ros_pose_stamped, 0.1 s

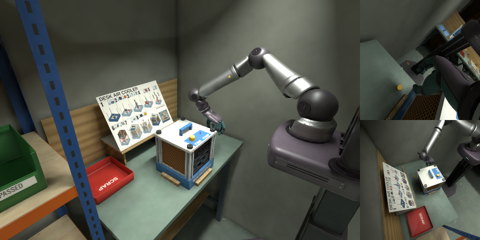R 478 -99 187, -3 -1 -100, -95 -31 4, 39, tips 15 20 124, 24 74 125, 6 74 126, -10 40 66, -21 39 60. Base. Camera 47 757 735, 56 -70 -46, -78 -63 1
pose: {position: {x: 0.4784, y: -0.0987, z: 0.1872}, orientation: {x: 0.810, y: -0.586, z: -0.009, w: 0.015}}
gripper: {position: 0.0393}
thumb: {thumb_x: 0.0145, thumb_y: 0.0195, thumb_z: 0.1243}
index: {index_x: 0.0239, index_y: 0.0739, index_z: 0.1252}
middle: {middle_x: 0.0060, middle_y: 0.0738, middle_z: 0.1257}
ring: {ring_x: -0.0096, ring_y: 0.0404, ring_z: 0.0660}
little: {little_x: -0.0210, little_y: 0.0393, little_z: 0.0598}
base: {forward: 0.0000, left: 0.0000, turn_left: 0.000}

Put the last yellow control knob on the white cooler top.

pose: {position: {x: 0.4830, y: -0.1042, z: 0.1246}, orientation: {x: 0.654, y: -0.756, z: -0.005, w: 0.007}}
gripper: {position: 0.0396}
thumb: {thumb_x: 0.0146, thumb_y: 0.0193, thumb_z: 0.1244}
little: {little_x: -0.0216, little_y: 0.0394, little_z: 0.0594}
